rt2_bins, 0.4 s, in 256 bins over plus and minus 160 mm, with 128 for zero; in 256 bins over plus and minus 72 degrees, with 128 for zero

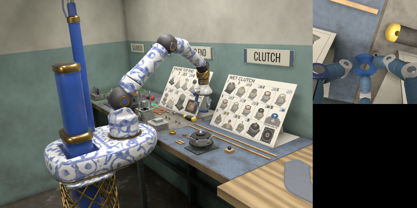R 594 59 75, 1 -1 -100, 25 97 -1, 25, tips 0 -19 146, 19 10 147, -18 11 147. Base. Camera -453 -1221 580, 48 84 -27, 86 -51 -8

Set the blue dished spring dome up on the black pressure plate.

0 76 97 146 129 128 128 236 128 128 128 128 128 128 128 128 128 128 128 128
